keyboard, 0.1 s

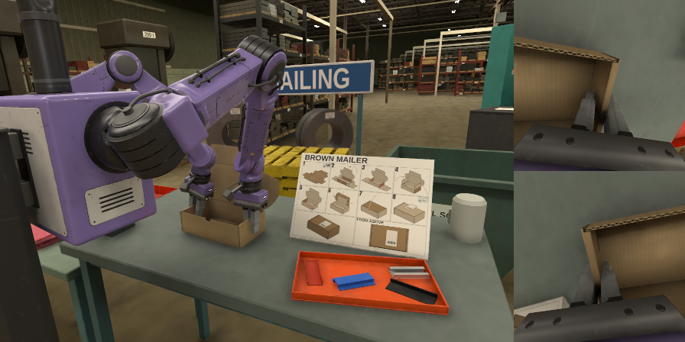R -34 434 919, 0 100 0, -84 -1 54, 12. L -230 426 1044, -22 97 14, -81 -26 53, 19. Base. Camera 476, -1 27 96, 100 4 0

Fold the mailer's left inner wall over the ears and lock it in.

R> x12 L> x19
